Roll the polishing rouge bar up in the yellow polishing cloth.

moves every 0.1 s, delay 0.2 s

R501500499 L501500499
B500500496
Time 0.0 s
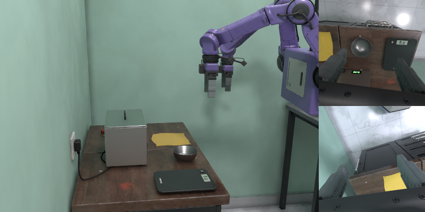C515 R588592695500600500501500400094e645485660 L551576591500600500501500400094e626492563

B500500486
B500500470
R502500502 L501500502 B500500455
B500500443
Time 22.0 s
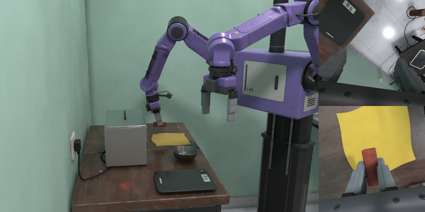C515 R500634669526597502506500400024e520510638 L547576509500600500564500424094e622492535

R509502494
R517504488500500500500
R524508484
R524511484500499500500e501501493
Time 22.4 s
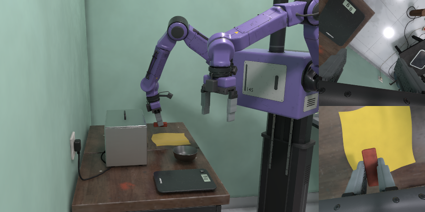C515 R501635668526597503509500400024e520510637 L547576509500600500564500424094e622492535

R523516485e498505495
R520521486e494509498
R516525489e490514502
R512526492499499500500
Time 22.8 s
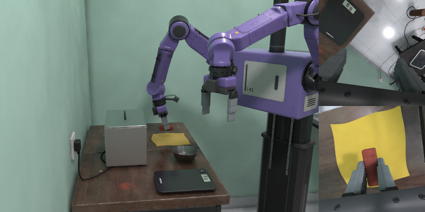C515 R509639663525597503510501400024e521510635 L547576509500600500564500424094e622492535

R508524495
R504519497
R502512499500500500500
R500505499500500500516
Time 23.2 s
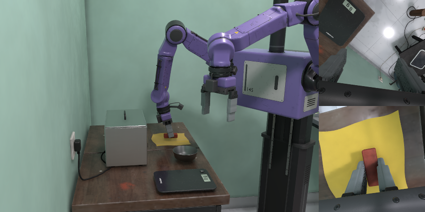C515 R514648660526597503510500401024e517515636 L547576509500600500564500424094e622492535

hold
hold
hold
R500499500
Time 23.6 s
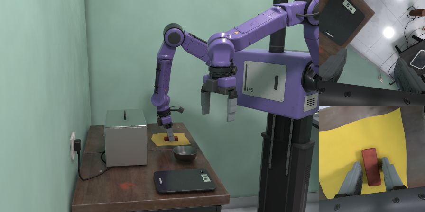C515 R515651659526597503511500401040e515518637 L547576509500600500564500424094e622492535

R500496500
R500492500
R500483500
R500477500
R501478500501498499500
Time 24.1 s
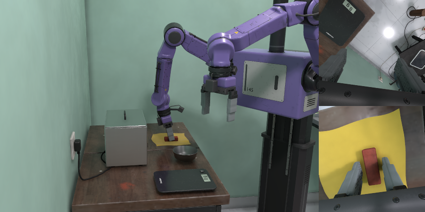C515 R515650659526597503510500401040e516517637 L547576509500600500564500424094e622492535

R501484501502494498508
R501489501505484496500
R501489502508475493510
R502489501510468492500
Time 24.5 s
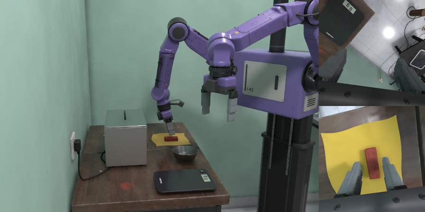C515 R515642659526596504513501401049e520511634 L547576509500600500564500424094e622492535

R503488499511466491510
R503490497511466491500e523511448
R503492495511466491510
R503497494511466491500
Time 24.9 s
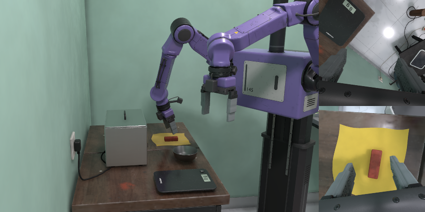C515 R515638660529592524546508412069e525512619 L547576509500600500564500424094e622492535

R502500493511466491511
R501504494511466491500
R500505496510468492500e519516473
R500504498507478495500e505505493
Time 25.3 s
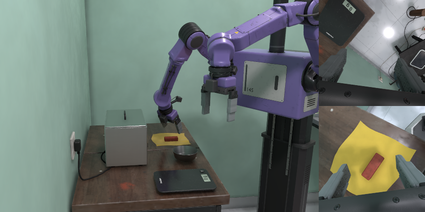C515 R516637658524584548579511440090e534518602 L547576509500600500564500424094e622492535

Re491492512
Re484487522
R499500500500500500500e481486527
Re481487529
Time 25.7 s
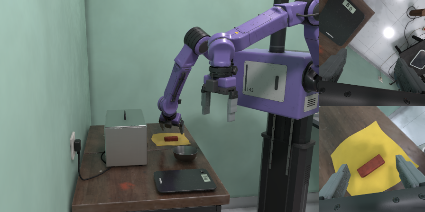C515 R516638657513578562594509468090e537521597 L547576509500600500564500424094e622492535

Re481488532
Re481489534
R500501500501496499504e484494528
R499503500504486496500
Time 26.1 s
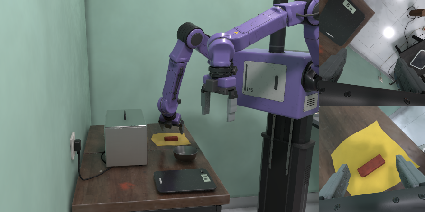C515 R516638657513578562594509468090e531516607 L547576509500600500564500424094e622492535

R498505500508475494500
R497505499510468492500e514519465
R497504499510469492500e514518469
R498503500506480495500
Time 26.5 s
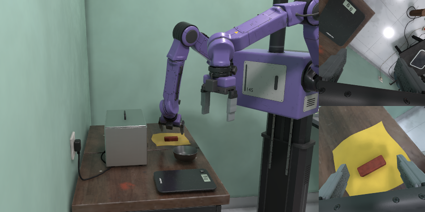C515 R515639657507575566598507482094e528516610 L547576509500600500564500424094e622493535

R499502501503491498500
hold
R500500500
hold
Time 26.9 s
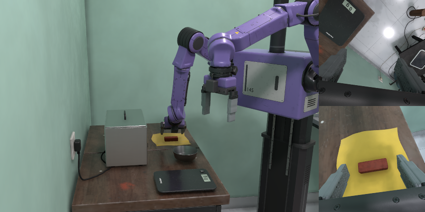C515 R515640657492568573599500510094e532521602 L547576509500600500564500424094e622493535

hold
R498510506
R497520511
R497527511
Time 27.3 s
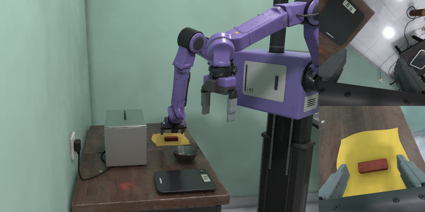C515 R515640656492568573599500510094e532521602 L547576509500600500564500424094e622493535

R497526506500500500483
R499518501
R500509500
hold
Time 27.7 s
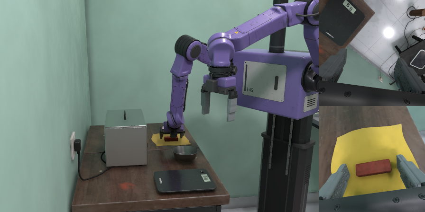C515 R514648660493568573599500510079e529530600 L547576509500600500564500424094e622493535

R500501500499499500490
R500501500499500500490
R500501500500500500493
R500501500500500500500
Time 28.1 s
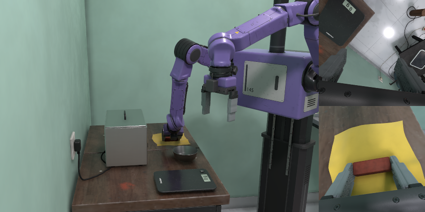C515 R514650660492568573599500510069e529532599 L547576509500600500564500424094e622493535

hold
hold
R500500500498500500500
R499499502489500499500
R499498503478500498500
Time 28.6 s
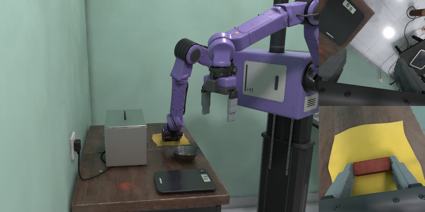C515 R514650660492568573599500511069e529532599 L547576509500600500564500424094e622493535

R500497504471500497500
R501497504468500497500
R502497504468500496500
R501497503468500496500e487487528
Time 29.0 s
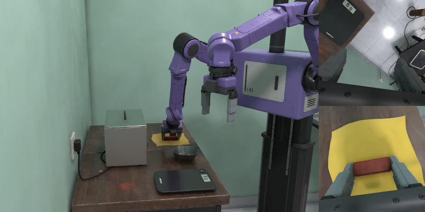C515 R513650660494582557599500511069e527525604 L547576509500600500564500424094e622493535

R501497503469500497500
R500498504469501497500e476486560
R500499504468501497500e475487577
R500500504468500497500e478493582
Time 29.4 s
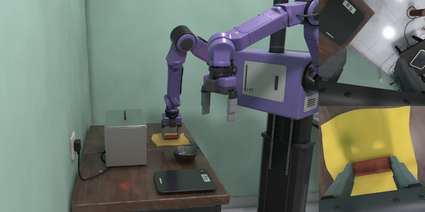C515 R514649662498598522599500511069e523520614 L547576509500600500564500424094e622493535

R500501504468500497500
R500501504469500497500
R501501504469500497500
R501501504469500497500
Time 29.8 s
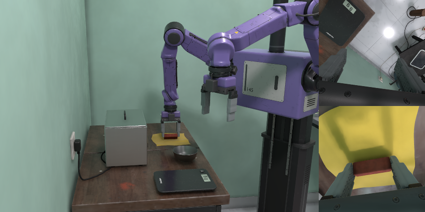C515 R513649663502598483599500511069e515517641 L547575509500600500564500424094e622492535

R501502504468500497500
R501503504470500497500
R501502504479500498500
hold
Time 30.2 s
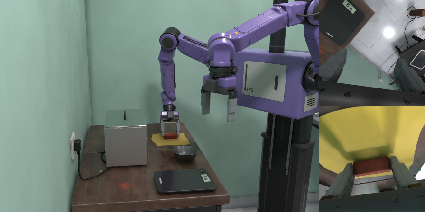C515 R514649664506585447599500511069e512525663 L547576509500600500564500424094e622492535

hold
hold
hold
hold
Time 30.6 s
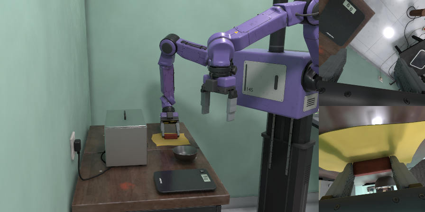C515 R514650666507573432599500511069e513531673 L547576509500600500564500424094e622492535

R500501500500500500516
hold
hold
hold
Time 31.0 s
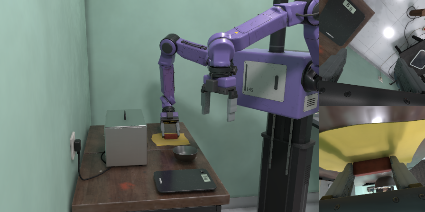C515 R514650665507573432599500511078e513531673 L547576509500600500564500424094e622492535

R500499500
R500496500
R500491500
R500483500
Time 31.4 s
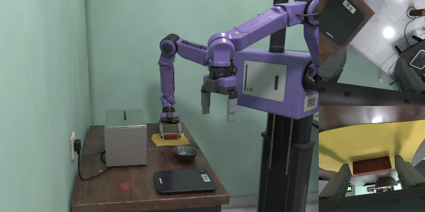C515 R514650665507573432599500511085e513531673 L547576509500600500564500424094e622492535

R500477500501502499500
R499477498505512496500e504476480
R498480496510524492500
R499485492514532490500
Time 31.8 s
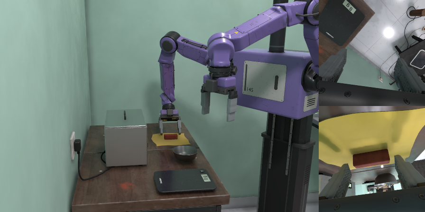C515 R514645665507574433599500510085e513527670 L547576509500600500564500424094e622492535

R499488487515534489497
R500493483515534489500
R500496480515534488488
R501499480515534488500
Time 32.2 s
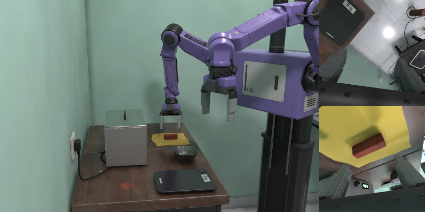C515 R513639663494583444597490476084e515518656 L547576509500600500564500424094e622493535

R502501480515534489488e516492436
R503503480515535489500e521496436
R504505480515535489488e525498437
R504506481515534489500e529501441
